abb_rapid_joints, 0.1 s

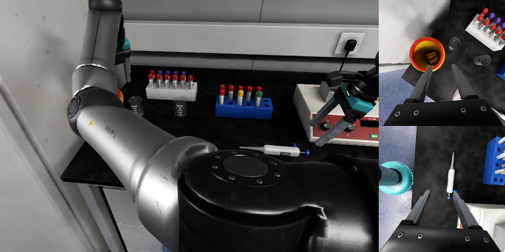R joints 53 31 -41 108 69 -103 146, 421 -62 947, 13 32 -94, 99 0 13, 59. L joints 69 51 -29 60 -136 101 30, 511 498 1019, 28 19 -94, 65 -75 5, 50. Torso joints 224. Camera -86 204 1347, 77 11 -63, 13 -99 -2
T_ROB_R: MoveAbsJ [53.1,30.9,-41.3,108.0,68.6,-103.0,146.2], vmax, fine, tool0;
T_ROB_R: g_MoveTo 58.7;
T_ROB_L: MoveAbsJ [68.7,51.3,-28.5,60.4,-136.1,100.7,30.2], vmax, fine, tool0;
T_ROB_L: g_MoveTo 50.5;
Set_torso [224.3];

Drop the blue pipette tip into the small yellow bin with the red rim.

Stop;
